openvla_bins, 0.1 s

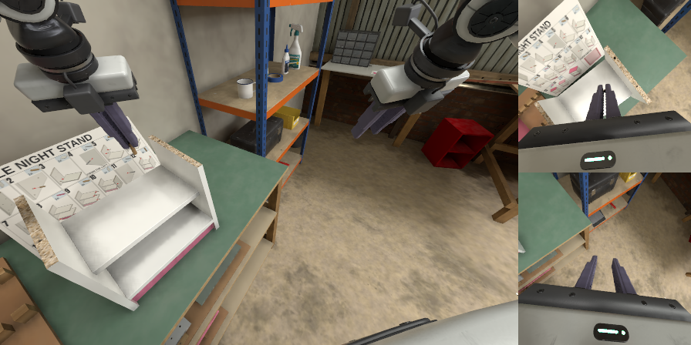R 250 -100 440, 1 30 95, 97 -22 6, 36. L -282 -69 408, -13 47 87, 92 -27 28, 6. Base. Head -15 43. Camera 585, 0 -73 -69

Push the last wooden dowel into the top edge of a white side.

128 128 128 128 128 128 71 128 116 141 128 128 128 0 128 128 128 128 128
